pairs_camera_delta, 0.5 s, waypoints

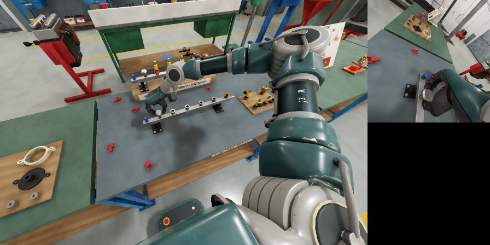R -122 -47 585, 1 60 80, -100 2 0, 25, tips 13 25 124, 24 64 125, 5 66 125, -10 42 56, -22 41 51. Base. Camera 552, 0 -59 -80

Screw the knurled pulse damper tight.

position x=+1 y=+2 z=+1 rotation rx=+0.3 ry=+17.4 rz=+22.4 grip=-15 thumb thumb_x=+6 thumb_y=+29 thumb_z=-10 index index_x=-2 index_y=-13 index_z=-5 middle middle_x=+0 middle_y=-12 middle_z=-5 ring ring_x=-1 ring_y=+1 ring_z=-1 little little_x=+1 little_y=-1 little_z=+1 | base forward=+0 left=+0 turn_left=+0.0
